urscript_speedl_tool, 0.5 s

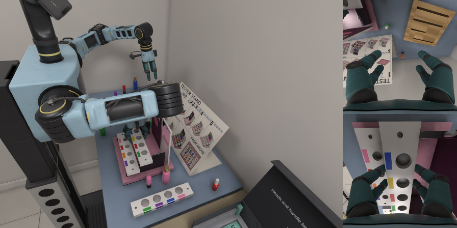R -125 668 667, 3 100 0, 92 -3 39, 49, tips 19 -32 130, 19 34 131, -19 33 131, -19 -32 131. L -81 456 940, 15 99 4, -29 0 96, 74, tips 18 45 131, 19 -45 131, -19 -45 131, -19 46 131. Base. Camera 767, 4 61 79, 100 -7 0

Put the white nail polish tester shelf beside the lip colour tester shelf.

speedl(in_tool([0.000, -0.002, 0.015, 0.00, 0.00, 0.00]), a=5) # right
rq_move(176) # right
set_thumb([0.000, 0.000, 0.000]) # right
set_index([0.000, 0.000, 0.000]) # right
set_middle([0.000, 0.000, 0.000]) # right
set_ring([0.000, 0.000, 0.000]) # right
speedl(in_tool([0.000, -0.001, 0.001, 0.00, 0.00, 0.00]), a=5) # left
rq_move(86) # left
set_thumb([0.000, 0.000, 0.000]) # left
set_index([0.000, 0.000, 0.000]) # left
set_middle([0.000, 0.000, 0.000]) # left
set_ring([0.000, 0.000, 0.000]) # left
set_base([0.000, 0.000, 0.000])
